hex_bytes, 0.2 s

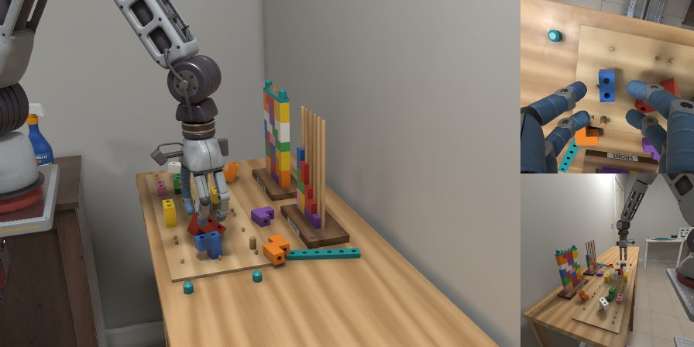R -120 439 984, 0 100 0, -46 0 89, 42, tips 18 -29 147, 18 29 146, -18 29 146, -18 -28 146. Camera 1386, -1 35 94, 100 4 0

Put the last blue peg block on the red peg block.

800800834800800800AE58008148008007EC8008007EC800800817801
